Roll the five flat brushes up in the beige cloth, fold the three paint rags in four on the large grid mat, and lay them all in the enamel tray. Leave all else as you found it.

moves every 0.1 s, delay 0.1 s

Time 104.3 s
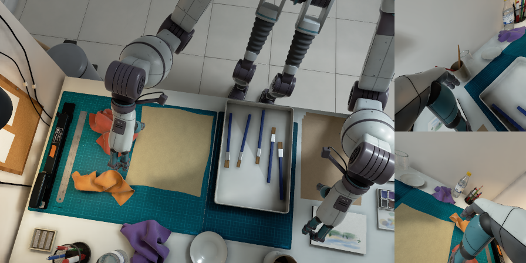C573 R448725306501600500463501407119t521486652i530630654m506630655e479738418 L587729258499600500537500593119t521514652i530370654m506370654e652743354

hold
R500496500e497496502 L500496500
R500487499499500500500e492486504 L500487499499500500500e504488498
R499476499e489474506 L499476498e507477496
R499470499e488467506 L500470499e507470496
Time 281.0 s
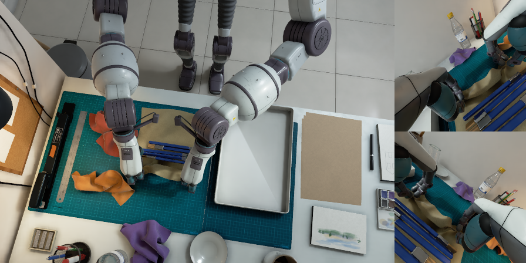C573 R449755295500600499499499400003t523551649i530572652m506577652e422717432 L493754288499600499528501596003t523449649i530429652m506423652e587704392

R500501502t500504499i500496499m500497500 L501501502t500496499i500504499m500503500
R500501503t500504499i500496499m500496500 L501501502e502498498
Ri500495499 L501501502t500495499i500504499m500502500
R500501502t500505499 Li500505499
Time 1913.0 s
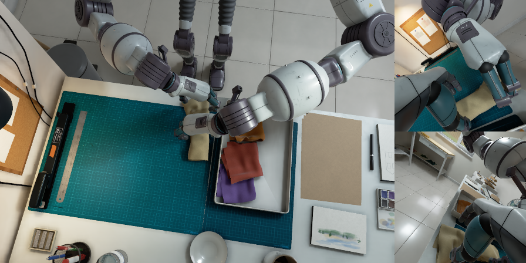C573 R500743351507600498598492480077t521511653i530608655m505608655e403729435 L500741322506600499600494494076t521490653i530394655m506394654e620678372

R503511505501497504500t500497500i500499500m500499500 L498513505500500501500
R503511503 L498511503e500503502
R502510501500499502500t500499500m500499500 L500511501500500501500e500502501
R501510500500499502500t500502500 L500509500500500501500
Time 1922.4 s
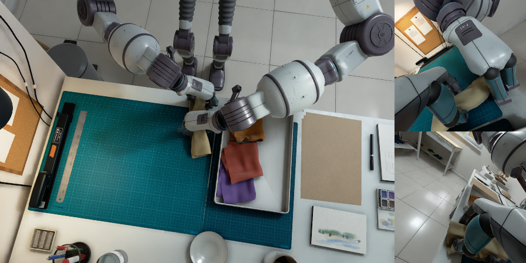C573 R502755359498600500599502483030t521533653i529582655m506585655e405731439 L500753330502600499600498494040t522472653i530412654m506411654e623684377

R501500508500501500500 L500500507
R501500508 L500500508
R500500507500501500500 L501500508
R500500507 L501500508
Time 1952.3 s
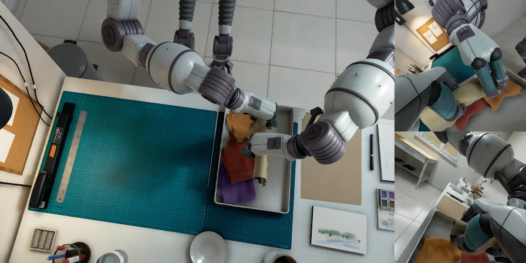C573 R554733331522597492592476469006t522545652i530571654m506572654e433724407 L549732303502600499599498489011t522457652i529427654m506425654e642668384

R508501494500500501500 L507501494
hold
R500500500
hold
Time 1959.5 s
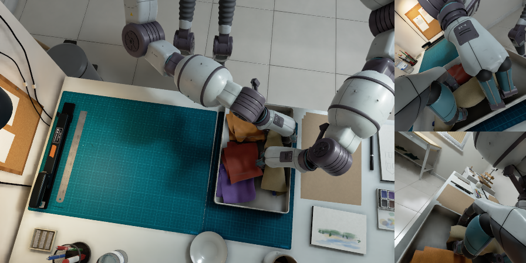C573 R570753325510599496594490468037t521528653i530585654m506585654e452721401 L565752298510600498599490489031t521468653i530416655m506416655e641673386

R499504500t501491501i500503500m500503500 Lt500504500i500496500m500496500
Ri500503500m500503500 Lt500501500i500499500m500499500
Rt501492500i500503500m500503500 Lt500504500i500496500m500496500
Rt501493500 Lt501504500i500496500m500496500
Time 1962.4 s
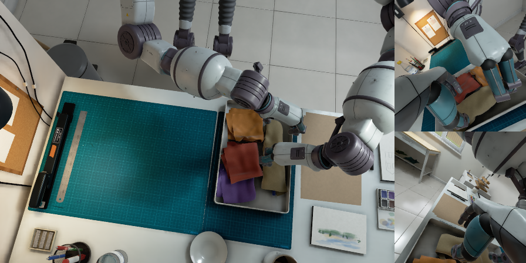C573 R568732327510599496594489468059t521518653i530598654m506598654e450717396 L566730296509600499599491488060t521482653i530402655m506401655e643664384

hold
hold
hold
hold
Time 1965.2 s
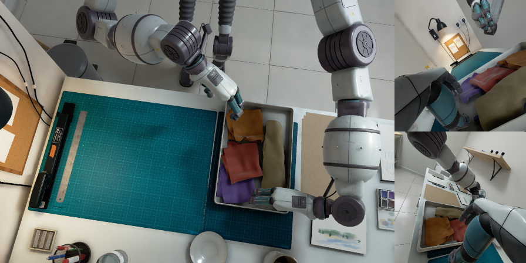C573 R518715340511599490573485434085t521505653i530611654m506611654e411721416 L554748267462593504592538490059t521482653i530403655m506402655e603679363

L500502500
R500500500
hold
hold
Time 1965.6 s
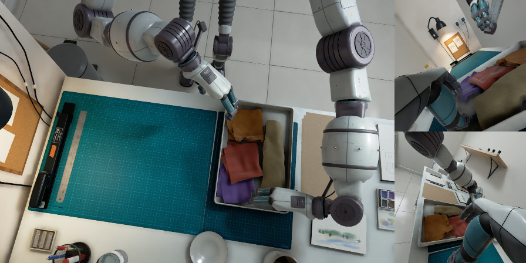C573 R515715340510599490572486432099t521498653i530618654m506618654e408721418 L554749267463593504592538490059t521482653i530403655m506402655e602680363

L499500500
L499500501
L500500503
L501500504
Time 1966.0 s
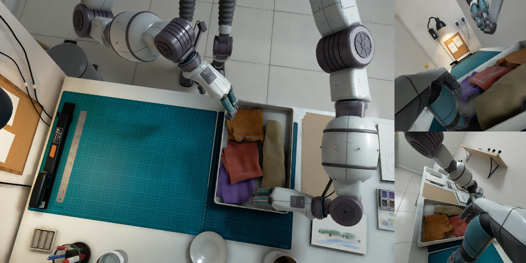C573 R514715340510599490572486432099t521498653i530618654m506618654e407721418 L553749267463593504592538490059t521482653i530403655m506402655e602680363

L502500505
L501500505
L501500505
L500500505
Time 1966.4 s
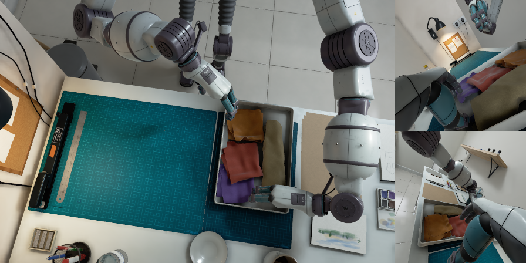C573 R515715340510599490572486432099t521498653i530618654m506618654e408721418 L554749269463593504592537490059t521482653i530403655m506402655e606681366

L501500505
L501500504
L501500504
L500500505
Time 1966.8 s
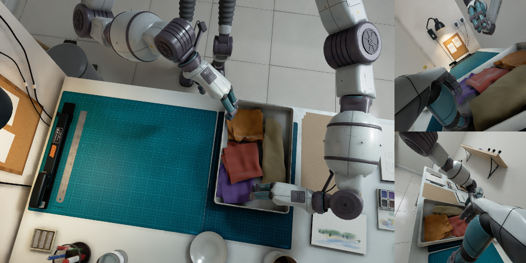C573 R515715340510599490572486432099t521498653i530618654m506618654e407721418 L554749271463593504592537490059t521482653i530403655m506402655e609682368

L501501505
L501500504
L501500502
hold
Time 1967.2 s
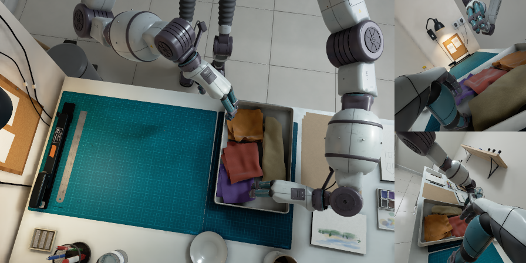C573 R515715340510599490572486432099t521498653i530618654m506618654e407721418 L555749273463593504592537490059t521482653i530403655m506402655e611683369

hold
hold
R498499500500501500500t500499500i500501500m500501500 L500498498
R495499501t500498500i500502500m500502500 L499497495
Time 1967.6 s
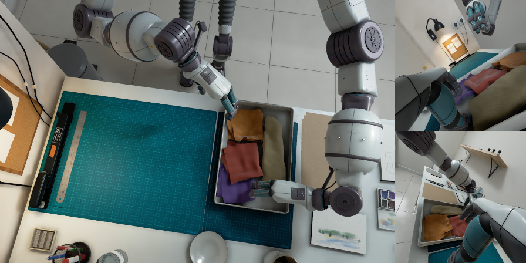C573 R515715340510599490572486432099t521498653i530618654m506618654e408721418 L555749273463593504592538490059t521482653i530403655m506402655e611683370

R494499501500501500500i499503500m500503500 L499496494
R493499501500501500500 L499495494
R492498502500502500500t501498500i500502500m500503500 L500486496e503490496
R490498503500502500500 L500475497e511487499
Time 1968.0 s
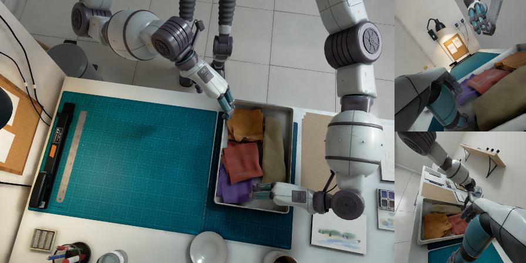C573 R512714341510599490571486431105t521496653i530621654m506621654e406721419 L554747270462593504592538490059t521482653i530403655m506402655e609682368

R489498504500502500500t500497500i500502500m500502500 L502467498
R488498505500503500500 L504468501t500502500i500498500m500499500
R487497504500503500500i500502500m500502500 L517470506500495498500t500505500i500495500m500495500
R485497504500504501500t500499500 L531473511500489496500t500501500i500498500m500499500
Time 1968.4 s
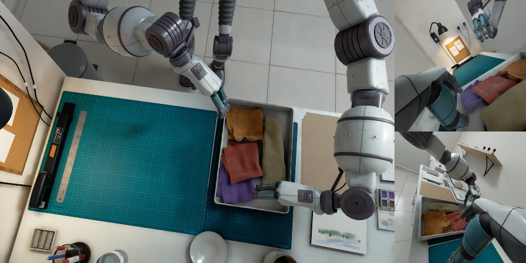C573 R507714342510599490568485428110t521492653i530623654m505623654e403721421 L555734270463593504592537490060t521482653i530402655m506402655e614677368

R485497505500504501500i500501500m500502500 L541474515500485495500t500503500i500497500m500497500
R486498505500504500500t500499500i500501500m500502500 L542474517500485495500i500499500m500499500e556484537
R485498504500504500500t500499500 L541473516500485495500t500505500i500495500m500495500e551479536
R484498504500504500500t500499500i500501500m500502500 L539475516500486495500t500501500i500499500m500499500e545479535
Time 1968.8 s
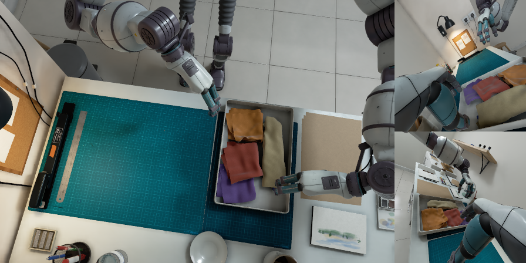C573 R501713344509599489564485424114t521491653i530625654m505625654e399721425 L572724276471596497595529509067t521486653i530399655m506398655e636672381

R485497503500504500500i500501500 L536480516501486496500t500503500i500497500m500497500e538482534
R488498503501504501500t500499500i500501500 L534486517502485497500i500499500e535482534
R489497503500504501500i500501500 L533487516502485497500t500505500i500495500m500495500e531481533
R489498503500504500500t500498500i500501500m500501500 L533488517501485497500t501501500i500499500m500499500e529479533
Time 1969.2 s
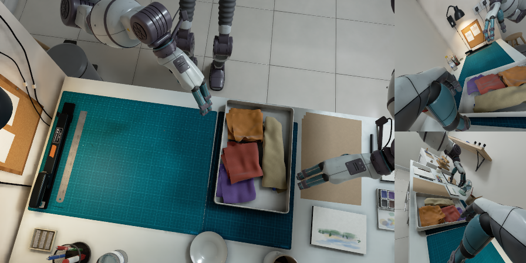C573 R495711345509599489559486421116t521490653i530627654m505627654e395721428 L587716282478597494593522530073t521489653i530395655m506395655e653664395

R488498504500504500500 L532487516501485497500t501504500i500496500m500496500
R488498504500504500500 L531487517502485496500t500502500i500498500m500498500
R488498503500505501500m500501500 L532488517502485496500t500505500i500495500m500495500
R489498502500504501500i500501500 L530488515501486497500t500508500i500493500m500493500
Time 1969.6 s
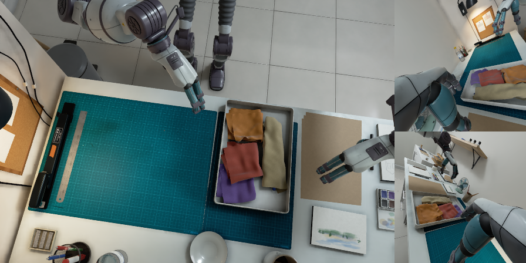C573 R491711347508599488555485418118t521488652i530628654m505627655e392720432 L599712288485598492586517548080t521492653i530392655m505392655e664655409

L520493510501491498500t500510500i500490500m500490500
R498500501500501500500 Lt500511500i500489500m500489500
Lt500511500i500491500m500489500
Lt500509499i500494500m500490499
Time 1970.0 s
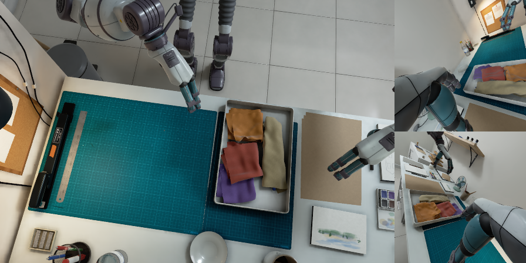C573 R488710348507599487552485416119t521488652i530629654m505628655e391720433 L607709293489599492579514559105t521505653i530379655m505379655e669649417

Li500496500
Li500497499
R500499501 L501499501
L501499500
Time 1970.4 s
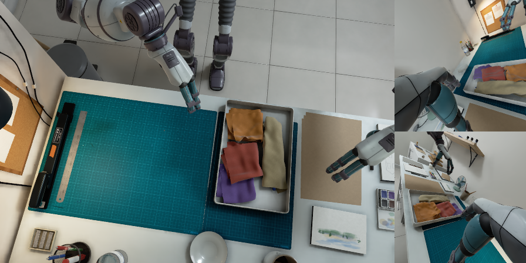C573 R488710347507599488552486416119t521488652i530629654m505628655e391720433 L607709292489599492580514559118t521511653i530375655m505372654e669649417

hold
hold
hold
hold
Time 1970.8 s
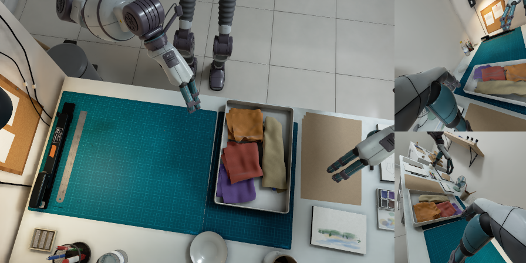C573 R488710348507599488552486416119t521488652i530629654m505628655e391720433 L607709292489599492580514559117t521512652i530377656m505371654e669649417

hold
hold
hold
hold
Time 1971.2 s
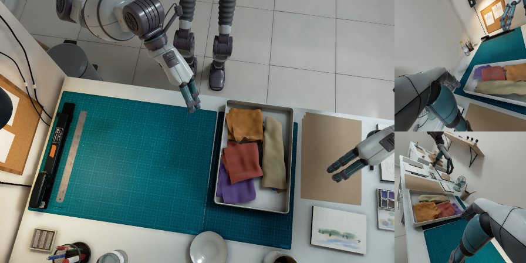C573 R488710348507599488552486416119t521488652i530629654m505628655e391720433 L607709292489599492580514559117t521512652i530377656m505371654e669649417

hold
hold
hold
hold
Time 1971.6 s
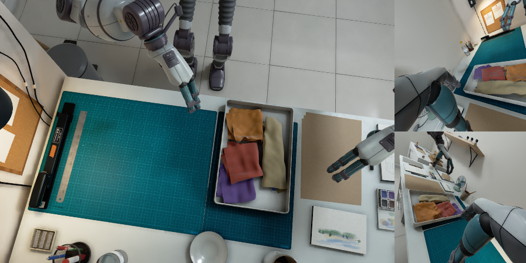C573 R488710348507599488552486416119t521488652i530629654m505628655e391720433 L607709292489599492580514559117t521512652i530377656m505371654e669649417

done
